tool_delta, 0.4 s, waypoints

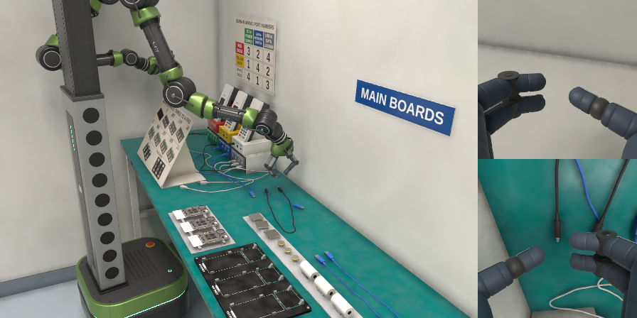R 164 687 1519, 1 100 0, -93 1 -36, 22, tips 0 -20 130, 12 19 131, -12 18 131. L -322 345 2174, 82 -19 54, 16 98 11, 21, tips 0 19 129, 12 -19 130, -12 -18 131. Base. Camera 1557, 0 38 93, 100 0 0

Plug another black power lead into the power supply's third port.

R498501571499499510501t500500500i500500500m500500500 L500500500500500500501t500500499i500500500m500499500 B500500500
